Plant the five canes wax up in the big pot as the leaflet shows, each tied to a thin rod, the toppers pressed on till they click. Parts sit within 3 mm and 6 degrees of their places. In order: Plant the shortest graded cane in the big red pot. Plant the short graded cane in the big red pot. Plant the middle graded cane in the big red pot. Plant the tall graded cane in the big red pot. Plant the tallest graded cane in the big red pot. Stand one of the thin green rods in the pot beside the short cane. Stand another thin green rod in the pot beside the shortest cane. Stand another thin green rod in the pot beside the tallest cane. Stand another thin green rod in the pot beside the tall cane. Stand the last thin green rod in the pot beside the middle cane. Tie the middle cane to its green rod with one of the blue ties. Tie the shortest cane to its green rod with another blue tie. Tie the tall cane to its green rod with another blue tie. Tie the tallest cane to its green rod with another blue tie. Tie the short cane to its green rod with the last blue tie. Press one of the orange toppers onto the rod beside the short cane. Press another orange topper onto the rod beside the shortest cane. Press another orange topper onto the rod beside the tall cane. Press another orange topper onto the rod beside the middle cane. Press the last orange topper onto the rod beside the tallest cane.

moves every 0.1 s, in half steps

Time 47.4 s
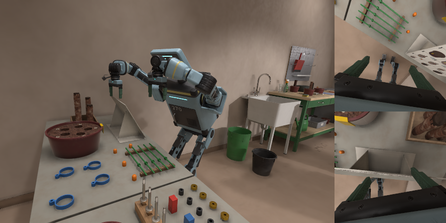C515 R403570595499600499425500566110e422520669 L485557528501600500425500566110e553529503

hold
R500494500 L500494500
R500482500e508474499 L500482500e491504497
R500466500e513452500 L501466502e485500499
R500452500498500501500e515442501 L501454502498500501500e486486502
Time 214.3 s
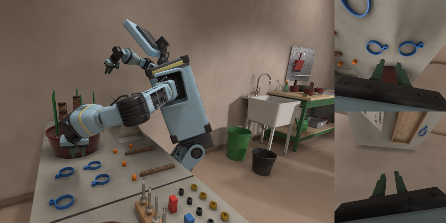C515 R376529636448576538440499420024e457510668 L396617451488589543404501471032e471544400

L506510511516534505500
L506510511516534503500
L506510511515536501500
L506508511517536501500
L507510510516536499500
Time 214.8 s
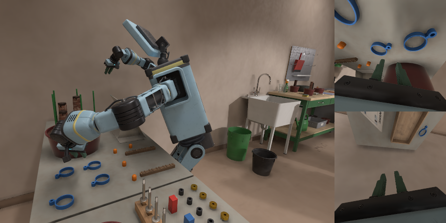C515 R376529636448576538440499420024e457510668 L397619454504580560400500507032e466548403

L509510510516536499500
L509510510516534497500
L507510508516532497500
L506516506513528496500
L506526504508520498500
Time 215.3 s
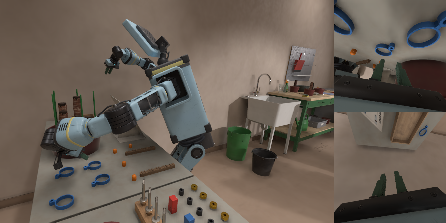C515 R376529636448576538440499420024e457510668 L399623456525571566406500535032e458554409

L503532503
L502524499
hold
hold
hold
L502512499
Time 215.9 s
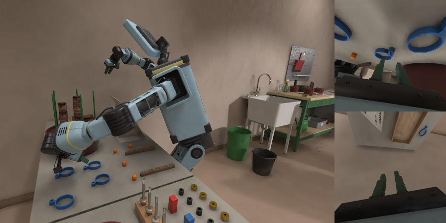C515 R376529636448576538440499420024e457510668 L400627457526571566407500537032e456557411

L503524497
L503536497
L502540499e491512511
L502534499
L500522500
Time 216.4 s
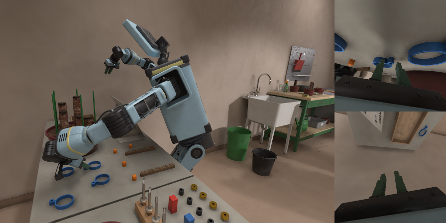C515 R376529636448576538440499420024e457510668 L400635456526571566407500537032e454560413

L500512500
hold
hold
L500500500500500500468
hold
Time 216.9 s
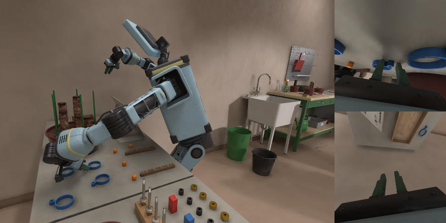C515 R376529636448576538440499420024e457510668 L400637456526571566407500537028e454561414

hold
hold
L500496500
L500484500
L500468500
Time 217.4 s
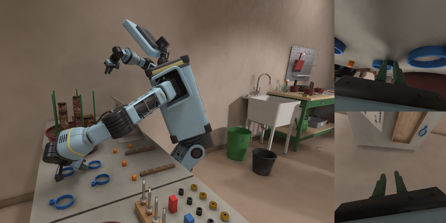C515 R376529636448576538440499420024e457510668 L400635456526571566407500537016e454560413

L500452500
L500444500
L500452500
L500466500
hold
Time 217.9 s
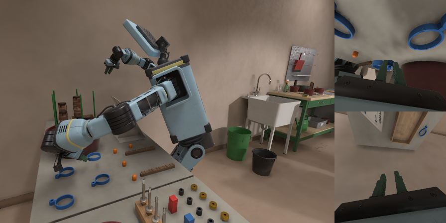C515 R376528636448576538440499420024e457510668 L400624456526571566407500537016e457555410

L500494500
hold
hold
L492480502500498500500
L484456503500494500500
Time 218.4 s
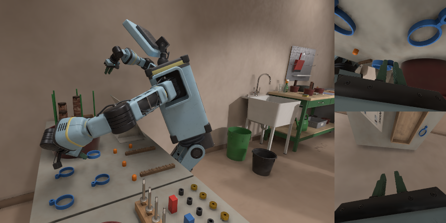C515 R376529636448576538440499420024e457510668 L399620456525571566407500536016e457554409

L474430504500492500500
L468412506500490500500
L463400510502488499500e492462496
L463398508502488499500
L463398508500488500500
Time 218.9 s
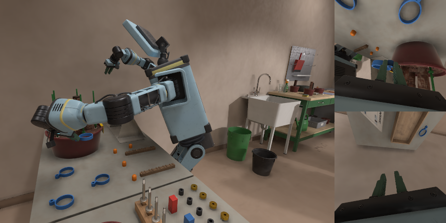C515 R376529636448576538440499420024e457510668 L390595458518571568403500526016e456545408

L463396508500488500500
L465398507500488500500
L463398508500488500500
L463400508500490500500e480462515
L463400510502490499500e476458518
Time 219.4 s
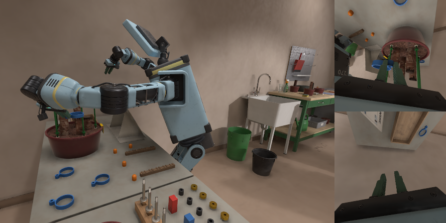C515 R376528636448576538440499420024e457510668 L380568460511571570401500516016e452537410

L461400515502488499500
L461402521500486500500
L458406533500486500500
L458416547500486500500
L460438570501486502500
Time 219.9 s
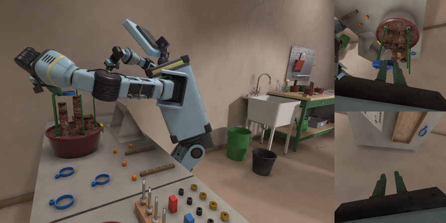C515 R376529636448576538440499420024e457510668 L370543469502571571400500503016e443526418

L463464586501486502500
L468486590500488500500
L476496581500490500500
L484512556e487496517
L492522528501496502500
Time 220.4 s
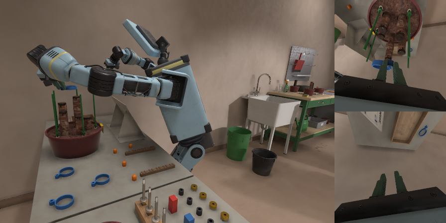C515 R376529637448576538440499420024e457509668 L363542489496571570400500495016e436524426

L497514509
hold
L500500500
hold
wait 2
L486502496
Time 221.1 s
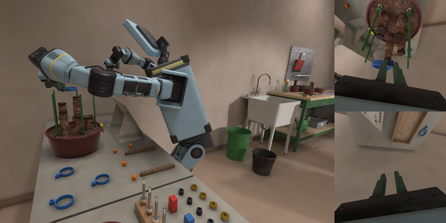C515 R376529636448576538440499420024e457509668 L363544489495571571400499494016e436524426

L470502491
L456504489
L451504486
L458504488
L470502493
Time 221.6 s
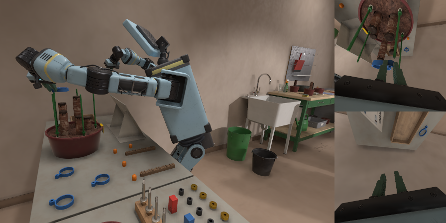C515 R376529636448576538440499420024e457509668 L352545487495571571400500494016e430523436

L486508496
L496514499
L499520498
L500520500499500498500
L500520500
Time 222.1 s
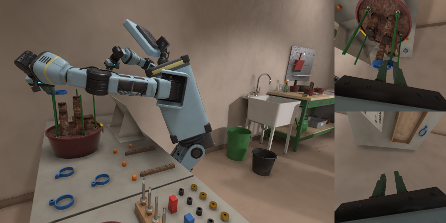C515 R376529636448576538440499420024e457509668 L351549486496571570400500494016e429525438

L500516500
hold
L500502500
hold
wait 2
L502522499
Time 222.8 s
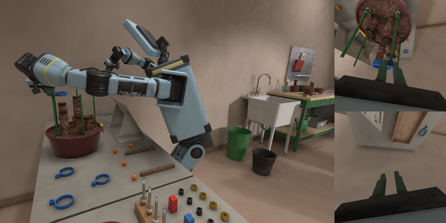C515 R376529636448576538440499420024e457509668 L351550486496571570400500494016e429526438

L502546499
L502570499
L501580497
L504588499
L504590499
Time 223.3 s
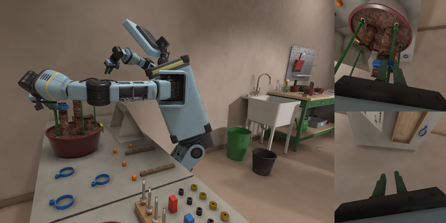C515 R376529636448576538440499420024e457509668 L352571486496571570400500494016e430535434

L502588499
L502588499
L502588499e503534501
L502582499
L502566499
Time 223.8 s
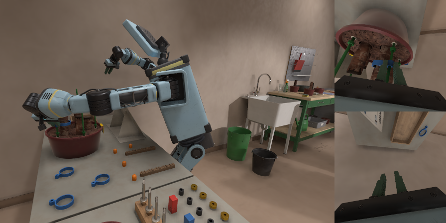C515 R376529636448576538440499420024e457510668 L352594486496571570400500494016e431546435

L502550499
L502536499
L502526499
L502514499
L502506499500500500517
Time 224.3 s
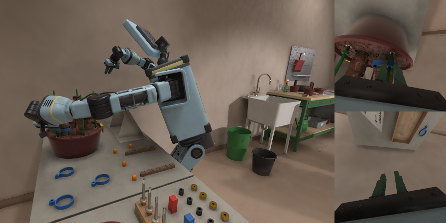C515 R376528636448576538440499420024e457510668 L352600486495570571400500494016e431550436

hold
L502502499
hold
hold
hold
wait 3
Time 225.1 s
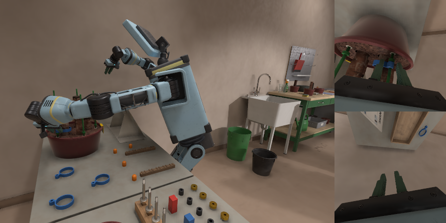C515 R376529636448576538440499420024e457510668 L353601486495571571400500493033e431550436

L499500503
hold
hold
hold
L502484480
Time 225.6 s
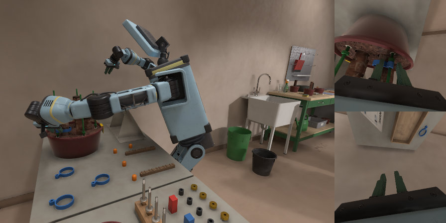C515 R376529636448576538440499420024e457510668 L353601486495571571400500494033e431550436

L507472462500502500500
L524472444500510500500
L546484435500522500500
L561504436500530500500
L572522443500536500500
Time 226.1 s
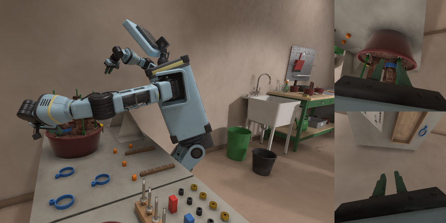C515 R376529636448576538440499420024e457510668 L363597470507571570401499510033e435548429

L578532448499538498500
L577530446499540498500
L577530446500540500500
L577532446500538500500
L577534446499538498500
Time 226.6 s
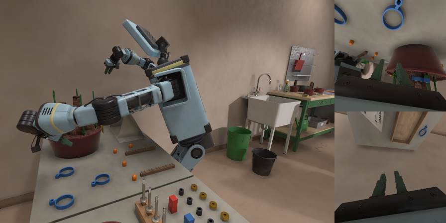C515 R376529636448576538440499420024e457510668 L383606456531571563410499544033e441551422

L574532444499540498503
L576530444499540498500e522500478
L574530444500538500496e526498475
L574530444500538500500e526500477
L574530442500538500500
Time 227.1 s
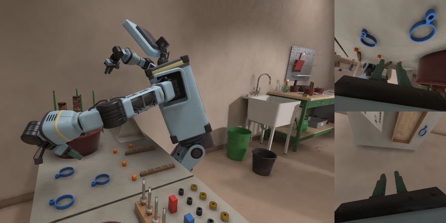C515 R376528636448576538440499420024e457510668 L403614440551571548432499573033e448552415

L576532442499540498500
L574532442499538498500
L567532447500536500500
L559536454500530500500
L535536472500520500500
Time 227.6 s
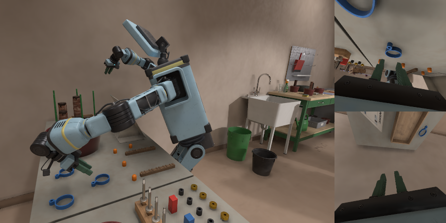C515 R376529636448576538440499420024e457510668 L421623426564570531458499591033e456553410

L515534489
L503522497
hold
hold
hold
L502512499
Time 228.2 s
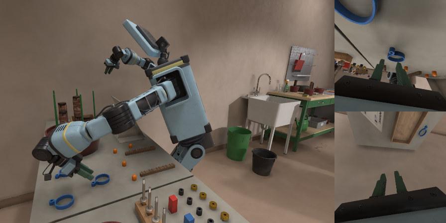C515 R376528636448576538440499420024e457510668 L422626426565570529459499591033e456554410

L504524499498498501500
L504536501497496499500
L502540499500496500500
L502536499
L500524500
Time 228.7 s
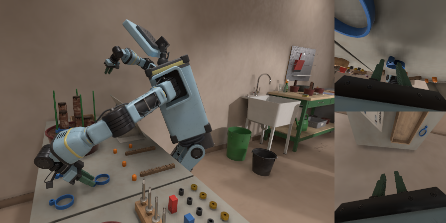C515 R376529636448576538440499420024e457510668 L422635425564570531458499591033e455559412

L500512500
L500504500
hold
L500500500500500500467
hold
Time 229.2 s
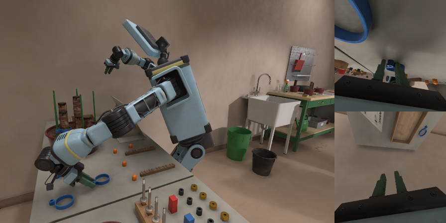C515 R376529636448576538440499420024e457510668 L422637425564571530457499591019e454560413

hold
hold
L500492500
L498476501
L498458501
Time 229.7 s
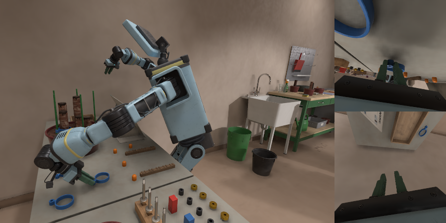C515 R376529636448576538440499420024e457510668 L422633426564571530458500591017e455558412

L500446500
L500446500
L500460500
L500476500
L500490500
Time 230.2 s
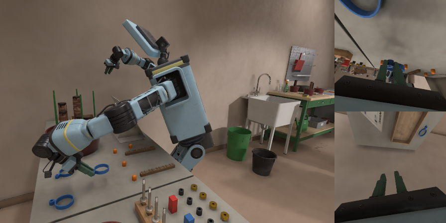C515 R376529636448576538440499420024e457510668 L422623425564571530457500591017e458553408

hold
hold
L499484509500492500500
L495462518500484500500e513478487
L492438526500472500500e521468481
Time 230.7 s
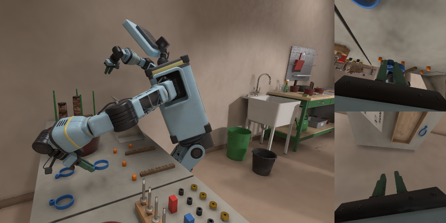C515 R376529636448576538440499420024e457510668 L422619427562571534452500588017e459551407

L490424533500464500500
L489416537502462499500
L487414538502462499500
L486414536502460499500
L486414536502460499500
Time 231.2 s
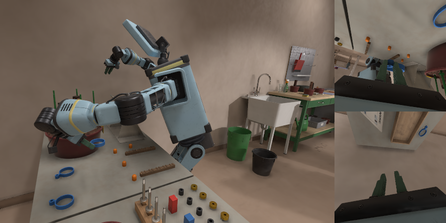C515 R376529636448576538440499420024e457510668 L418595438545571555423500564017e468543401

L486414536502460499500
L486414536500460500500
L486414536500460500500
L486414536502462499500
L484412535502460499500
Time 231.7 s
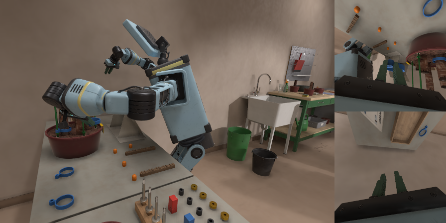C515 R376529636448576538440499420024e457510668 L415572447523571567405500532017e478537397

L483414533502460499500
L485414532502460499500
L485416532500462500500
L484416535500460500500
L484422537502462499500
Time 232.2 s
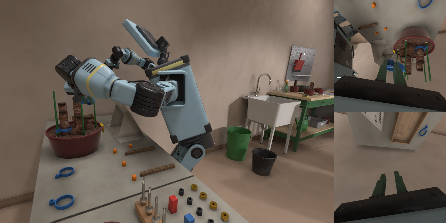C515 R376529636448576538440499420024e457510668 L411551456499571570400500499017e483533396

L484428541503462501500
L481436546501460502500
L481444550500460500500e488482502
L481452557502462499500e480482504
L478462562502460499500e471482507
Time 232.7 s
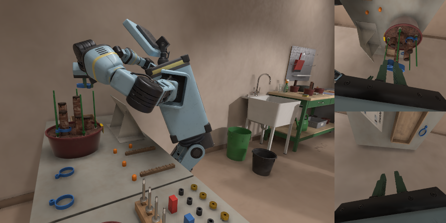C515 R376529636448576538440499420024e457509668 L406534470472571565408500461017e480529397

L476474569500460500500e461482510
L475480573501460502500
L477488577500462500500
L476496581500462500500
L475500584500460500500
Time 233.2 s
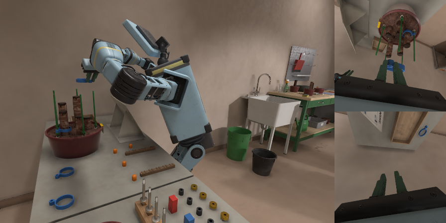C515 R376528636448576538440499420024e457510667 L400530488452571552426499433017e466523402

L475506584502460499500
L475506584502460499500e420456559
L476510581500460500500
L476512581500460500500
L476516581500460500500
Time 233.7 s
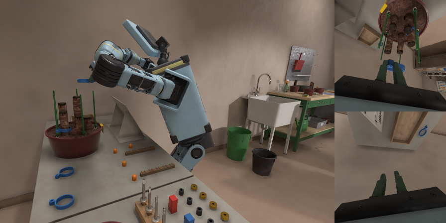C515 R376529636448576538440499420024e457510667 L393533513436571529458499409017e444513420

L477518579500460500500
L479522578500460500500
L479524578500462500500e445470617
L480524574501464502500
L483522564501466502500
